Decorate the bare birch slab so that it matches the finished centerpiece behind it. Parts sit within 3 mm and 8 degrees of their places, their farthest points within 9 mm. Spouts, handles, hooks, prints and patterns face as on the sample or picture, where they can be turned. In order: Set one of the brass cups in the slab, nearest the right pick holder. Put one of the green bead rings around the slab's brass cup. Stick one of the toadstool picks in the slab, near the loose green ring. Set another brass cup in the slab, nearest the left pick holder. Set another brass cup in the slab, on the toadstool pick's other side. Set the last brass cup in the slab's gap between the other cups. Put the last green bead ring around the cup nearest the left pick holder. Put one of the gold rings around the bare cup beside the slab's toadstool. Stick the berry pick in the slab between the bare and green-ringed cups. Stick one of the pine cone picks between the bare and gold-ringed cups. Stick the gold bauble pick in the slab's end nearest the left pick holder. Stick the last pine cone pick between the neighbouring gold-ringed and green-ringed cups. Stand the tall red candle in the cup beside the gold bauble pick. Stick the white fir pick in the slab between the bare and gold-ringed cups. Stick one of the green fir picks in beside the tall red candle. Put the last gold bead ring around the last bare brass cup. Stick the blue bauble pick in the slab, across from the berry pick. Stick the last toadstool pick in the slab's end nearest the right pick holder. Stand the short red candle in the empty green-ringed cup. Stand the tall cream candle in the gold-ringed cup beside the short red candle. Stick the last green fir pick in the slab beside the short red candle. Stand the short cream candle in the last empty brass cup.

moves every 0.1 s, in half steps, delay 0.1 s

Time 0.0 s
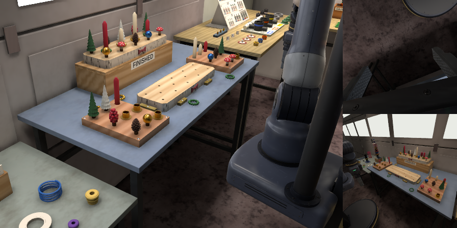C529 R623612562500600500434500425110e603516489

hold
B502498501
B506493502
B511486504
B516478507
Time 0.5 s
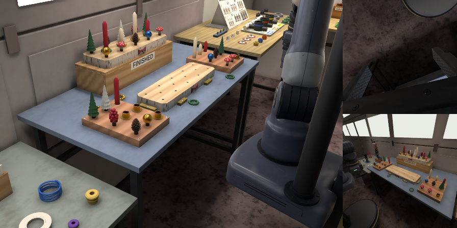C529 R622612564500600500434500425110e602516491

B522471509
B527465511
B532460513
B535456515
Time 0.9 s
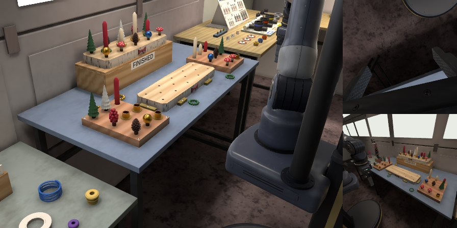C529 R620612584500600500437500422110e602516511

B538452516
B540449516
B543446517
B543445518
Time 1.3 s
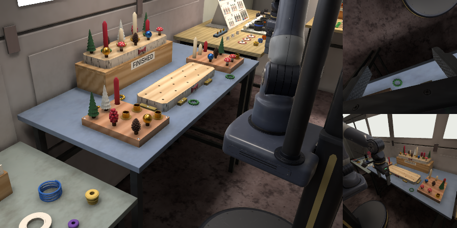C529 R615612609500600500440500420110e601516531

B543445518
B542447517
B542448517
B539452516
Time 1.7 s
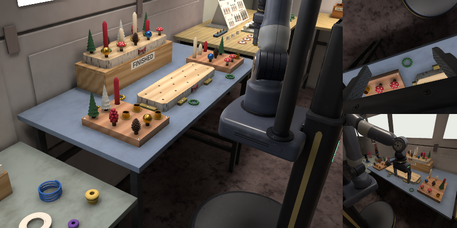C529 R608612640500600500445500417110e598516561

B536454515
B532459513
B528465512
B523471510
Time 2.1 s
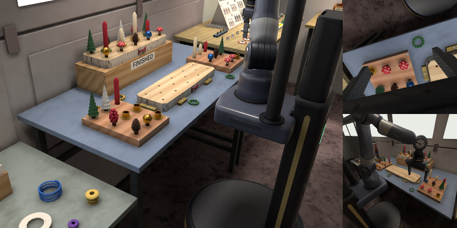C529 R600612666500600500449500414110e594516591

B518477507
B512484505
B507491503
R500498496
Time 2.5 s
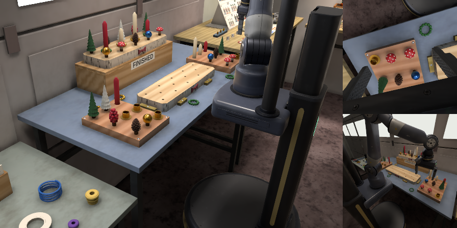C529 R597612675500600500450500413110e592516600

hold
hold
hold
hold
R485496487
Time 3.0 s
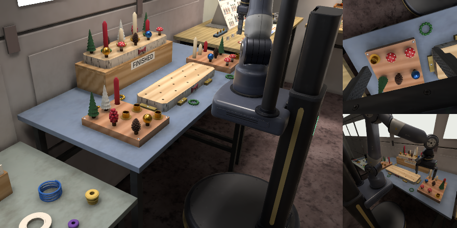C529 R597612675500600500450500413110e592516600

R465492470
R444482453
R429478443
R421484436
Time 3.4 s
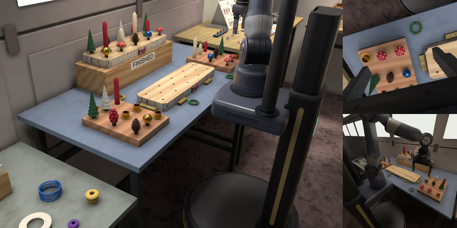C529 R588609668500600500450500413110e590514594

R419494432
R419498434
R423500438
R438500451
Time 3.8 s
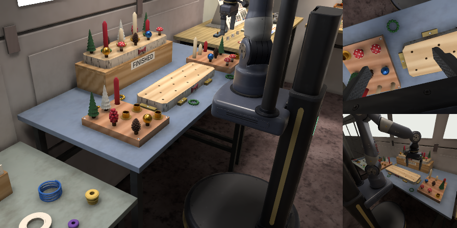C529 R571608653500600501450501413110e589512581

R458500466498500500500
R481500483
R494500494
hold
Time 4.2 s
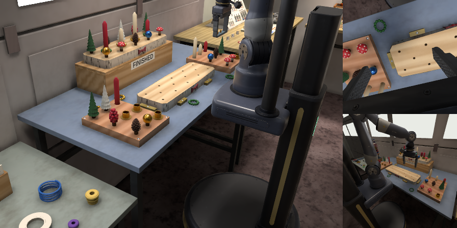C529 R563608647501600500450500413110e589512576

hold
R511510519500500500460
R522524537500500500460
R535538558500500500460
R545546572500500500460
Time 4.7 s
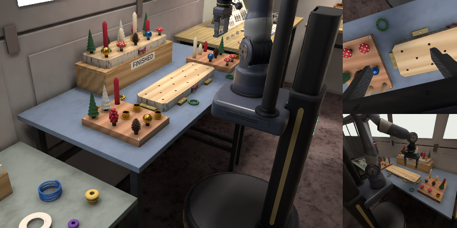C529 R566611652500600500450500413094e587513584

R550550580500500500460
R550552580502502500460
R550552582
R550552582
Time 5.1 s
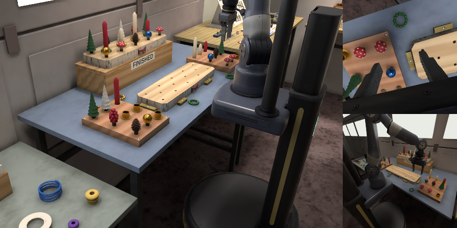C529 R575621667500600499450500414062e586516598

R550552582
R550554580
R550556580
R548556578
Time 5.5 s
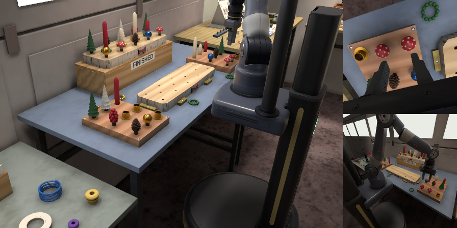C529 R586633685500600500449500414040e589524618

R546558576
R545560572
R537562560
R528560545502502500500
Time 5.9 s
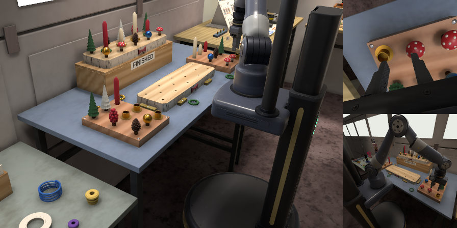C529 R596646702500600500449500414040e593536635

R515552525
R504538506
R498520500
R498504498500500500500
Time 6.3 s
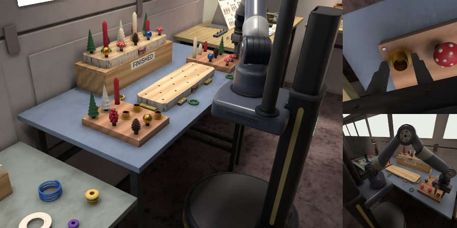C529 R600657709500600500449500414040e595545644

hold
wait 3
R500498498
R500498496
hold
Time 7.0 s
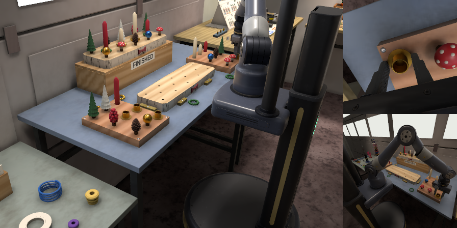C529 R600658708500600500449500414040e595545644

hold
hold
R500498498500500500460
hold
hold
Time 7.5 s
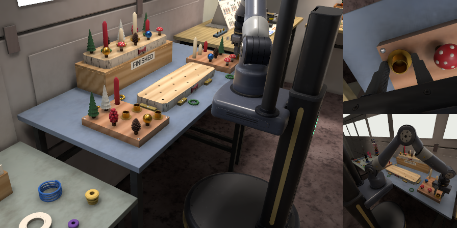C529 R600658708500600500449500414032e595545644

hold
hold
hold
R498488500
R498468500
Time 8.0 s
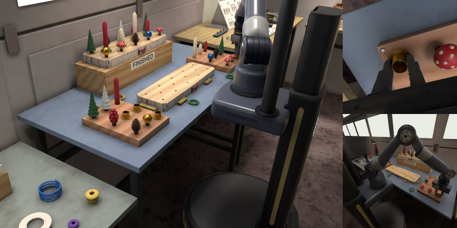C529 R600657708500600500449500414026e595545643

R496444496
R488426489
R471426475
R452438456
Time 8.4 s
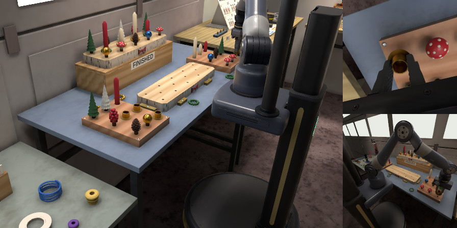C529 R599647707500600500449500414026e594539639

R435456441
R425472434
R419484430
R419494428
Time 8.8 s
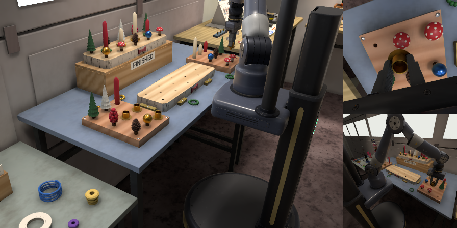C529 R586637696500600500449500414026e588529627

R419500428
R419506430
R421508430
R421510430
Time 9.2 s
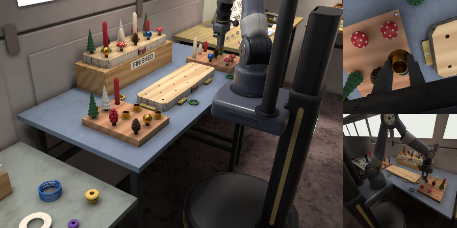C529 R566637679500600500449500414026e579523615

R421512430
R419516430
R423520432
R429524435
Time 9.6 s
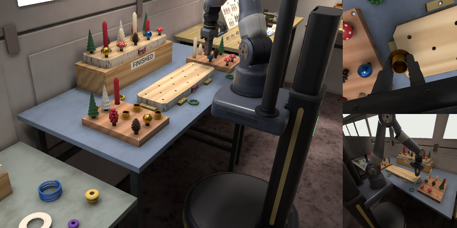C529 R551640665500600500449500414026e574521611

R442528447
R461530468
R481524485
R494512494
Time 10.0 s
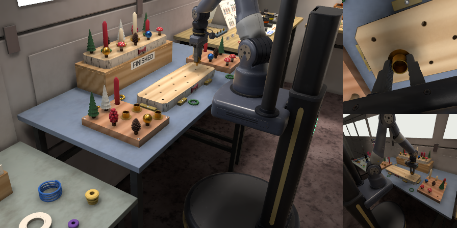C529 R538647654500600500449500414026e567523610

hold
hold
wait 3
R502500502
hold
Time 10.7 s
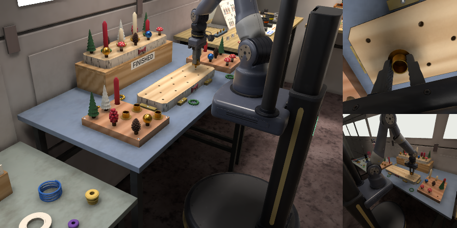C529 R538648653500600500449500414026e567523610

hold
hold
R502508498
R502518498
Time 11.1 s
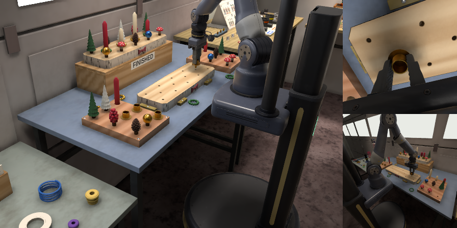C529 R538648654500600500449500414026e567523610

R502522500
R502522500
R502522498
R500520498
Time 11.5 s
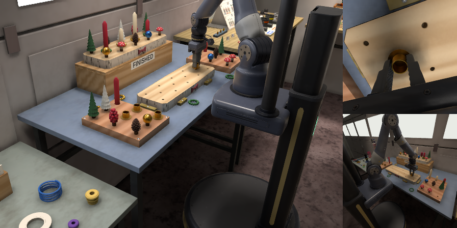C529 R538653653500600500449500414026e565525613

R500510500
hold
hold
hold
R502500498500500500515
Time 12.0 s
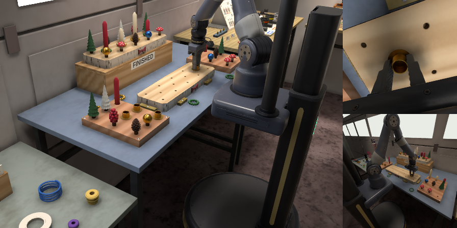C529 R538655653500600500449500414026e564526615

hold
hold
R500498500
R502486500
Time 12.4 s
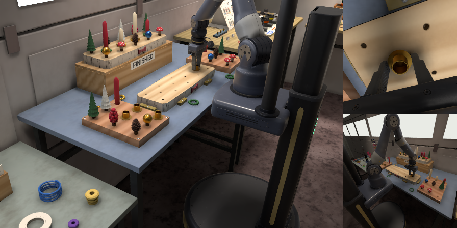C529 R538655653500600500449500414041e564526615

R504466500
R522458499
R550464500
R578478502500500500519
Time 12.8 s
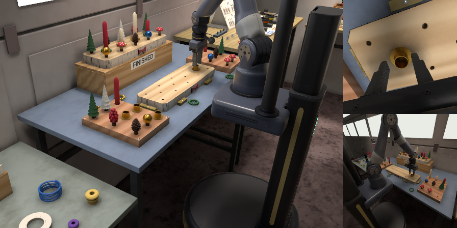C529 R542649653500600500449500414041e569522610

R598490501
R606502501
R610508501
R606516501
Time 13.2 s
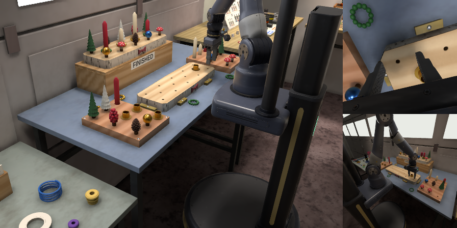C529 R563647654499600500449500414060e580520608

R600524501
R580532500
R550536500
R526532499
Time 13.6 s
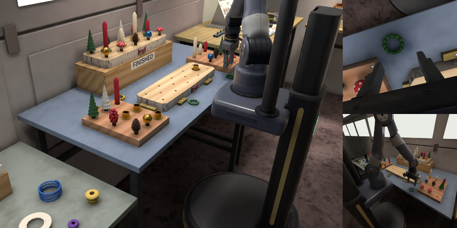C529 R582653654499600500449500414060e586522614

hold
hold
hold
hold
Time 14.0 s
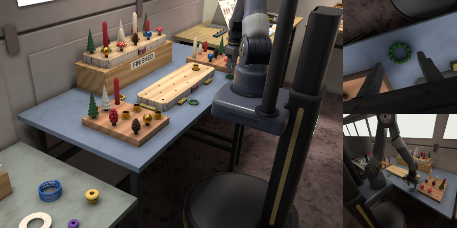C529 R584656654500600500449500414060e587522616

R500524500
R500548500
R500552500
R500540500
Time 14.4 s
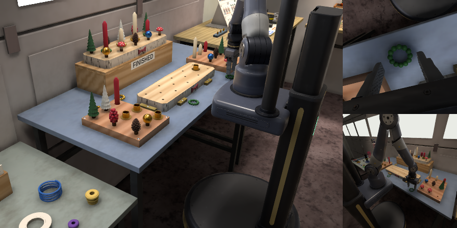C529 R584663654500600500449500414060e586527623

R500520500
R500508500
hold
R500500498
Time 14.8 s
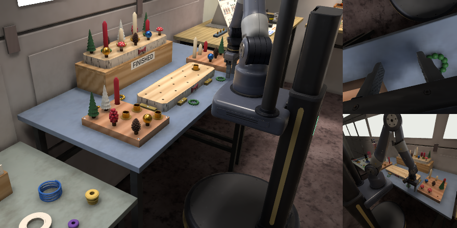C529 R584665655500600500449500414060e586527624

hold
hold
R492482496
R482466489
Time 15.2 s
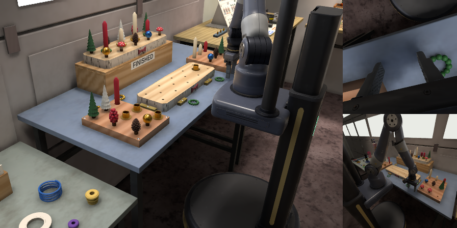C529 R584665654500600500449500414060e586527624

R465454476
R449452468
R446462465
R453480470
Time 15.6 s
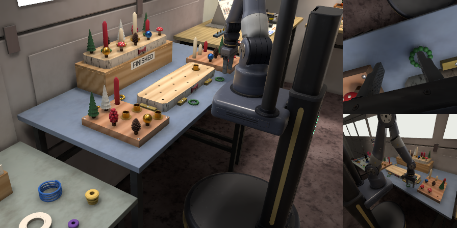C529 R577656650500600500449500414060e583521613

R469502481
R482518489
R492518496
hold
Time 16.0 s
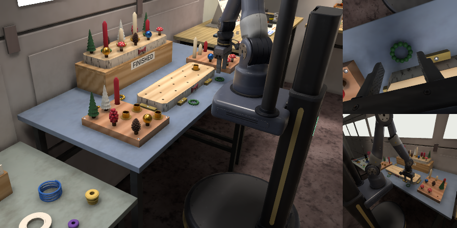C529 R569656645500600500449500414060e579521611

hold
hold
R500524500
R500546500
R500550500
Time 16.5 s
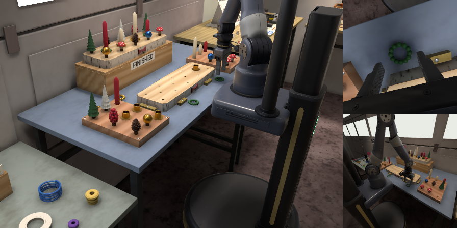C529 R569658645500600500449500414060e578522613

R500540500
R500522500
hold
hold
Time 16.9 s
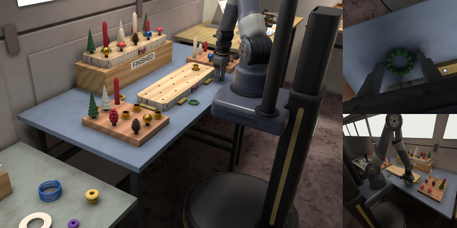C529 R569667645500600500449500414060e576527622

R500500498500500500460
R500500498500500500460
R500500500500500500460
R500498500500500500490
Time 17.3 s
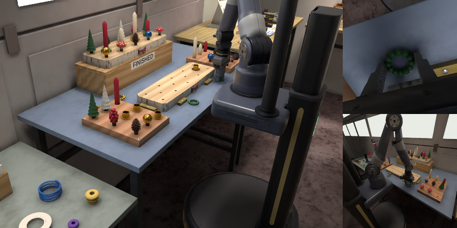C529 R569667645500600500449500414048e576527622

R500496500500500500490
R500478500500500500490
R498458500
R486436503500498500500
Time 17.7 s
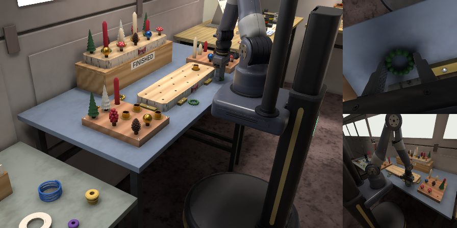C529 R569664645500600500449500414048e577524617

R470424509500494500500
R449432516500490500500
R431450519500488500500
R417464524500486500500
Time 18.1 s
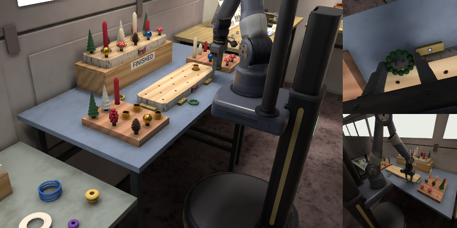C529 R562650647500600500452500412048e577519607

R415474526500486500500
R423488522500488502500
R435500519500490502500
R457514512500492502500
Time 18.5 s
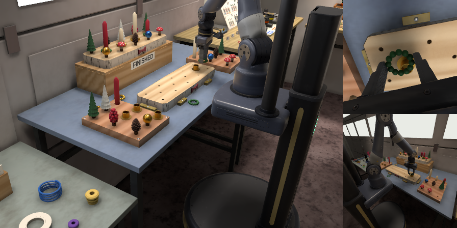C529 R543645652500600500462500408048e569521607

R478524507
R492518502
R498506500500500500500
hold
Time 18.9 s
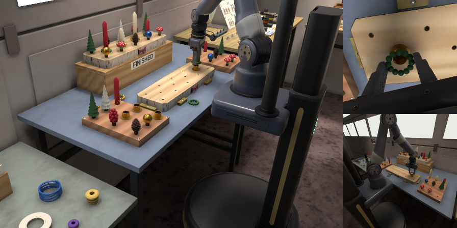C529 R538648654500600500464500407048e566523610

hold
R502508500
R504518500
R502520500
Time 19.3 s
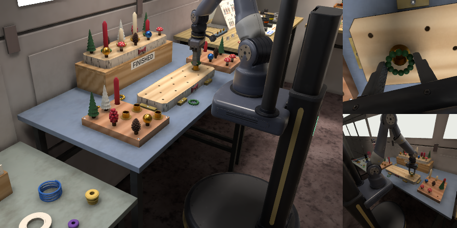C529 R538650653500600500465500406048e566523611

R502516500
R502516498
R502518498
R500516500
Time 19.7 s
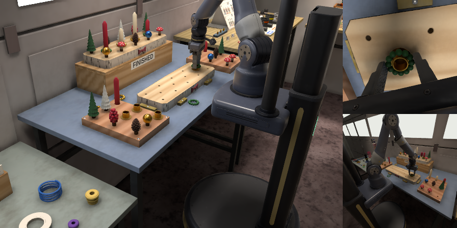C529 R538654654500600500465500406048e564525613

R500512500
hold
hold
hold
R500500500500500500512
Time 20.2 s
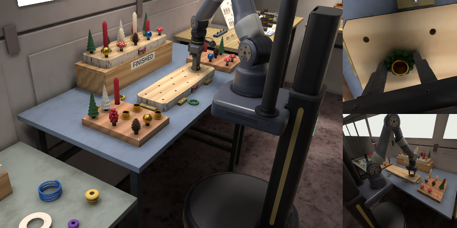C529 R538656654500600500465500406048e563526615

hold
hold
R502500498
R502488498
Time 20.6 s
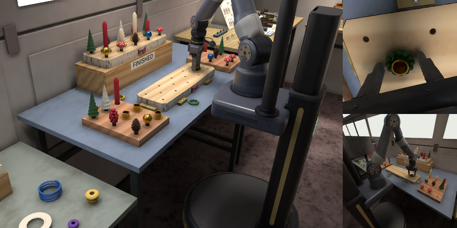C529 R538656654500600500465500406060e563527615

R502466500
R512454507
R531454516500502500500
R553464529500506500492
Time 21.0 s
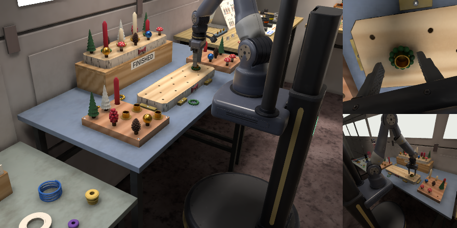C529 R540649654500600500464500407060e566524612

R572474539500510500500
R584482546500510500500
R590488548500510500500
R592494550500510498500
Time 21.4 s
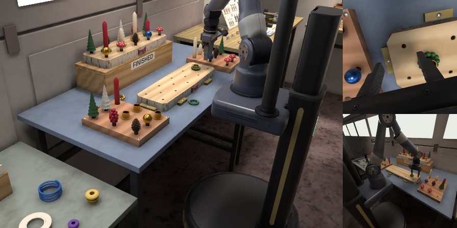C529 R556644663499600500458500409060e575522611

R592498548500510498500
R588504546500510498500
R578512542502510500500
R563526533502508500500
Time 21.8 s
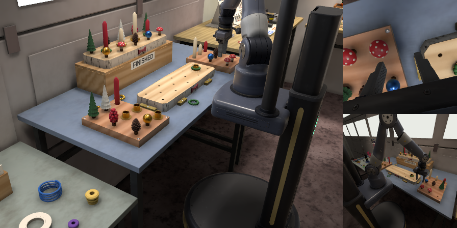C529 R575644674500600500451500413052e583523617

R539540522500504498500
R518546509
R506540502
R500526500
